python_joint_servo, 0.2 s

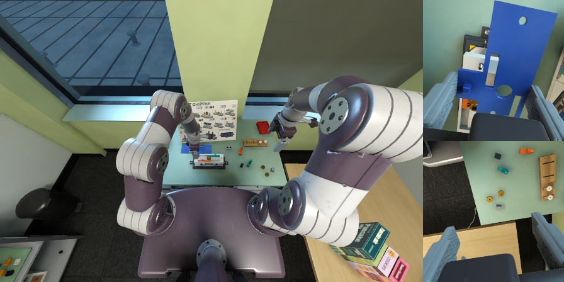R joints 17 -7 29 109 0 49 -107, 351 -278 394, 0 0 -100, 100 -1 0, 94. L joints -15 39 32 91 -2 18 106, 428 94 147, 1 1 -100, 100 -1 1, 88. Torso joints 833. Base. Head 0 58. Camera 12 -1 915, 53 0 -85, 0 -100 0
right.servo_j([0.298, -0.116, 0.503, 1.894, 0.001, 0.858, -1.864])
right.gripper.move(0.094)
left.servo_j([-0.257, 0.679, 0.565, 1.586, -0.033, 0.308, 1.848])
left.gripper.move(0.088)
torso.move(0.833)
base.move(0.000, 0.000, 0.000)
head.move(0.001, 1.007)

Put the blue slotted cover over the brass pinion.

right.servo_j([0.298, -0.116, 0.503, 1.894, 0.003, 0.857, -1.865])
left.servo_j([-0.396, 0.697, 0.582, 1.585, -0.004, 0.274, 1.957])
left.gripper.move(0.077)
